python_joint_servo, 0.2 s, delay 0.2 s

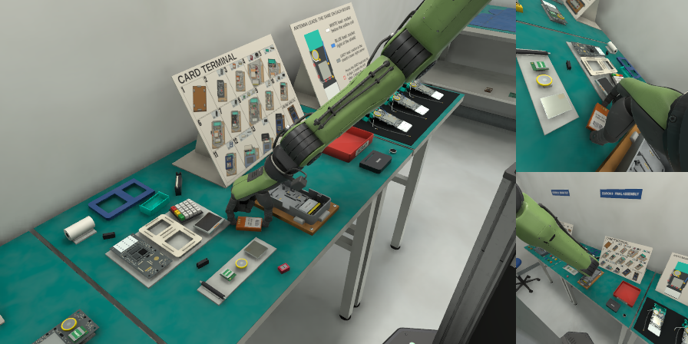R joints -13 32 75 -38 59, 358 -467 834, 0 0 -100, 70 -71 0, 36, tips 15 12 124, 15 82 125, 6 44 75, -10 40 66. Torso joints 919. Base. Camera 787 66 1443, -53 -63 -57, -76 65 0
arm.servo_j([-0.226, 0.557, 1.303, -0.668, 1.036])
arm.gripper.move(0.036)
arm.move_thumb(0.015, 0.012, 0.124)
arm.move_index(0.015, 0.082, 0.125)
arm.move_middle(0.006, 0.044, 0.075)
arm.move_ring(-0.010, 0.040, 0.066)
torso.move(0.919)
base.move(0.000, 0.000, 0.000)

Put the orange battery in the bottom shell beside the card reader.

arm.servo_j([-0.225, 0.553, 1.301, -0.668, 1.034])
arm.gripper.move(0.018)
arm.move_thumb(0.016, 0.033, 0.121)
arm.move_index(0.017, 0.060, 0.122)
arm.move_middle(0.006, 0.044, 0.072)
arm.move_ring(-0.010, 0.040, 0.063)
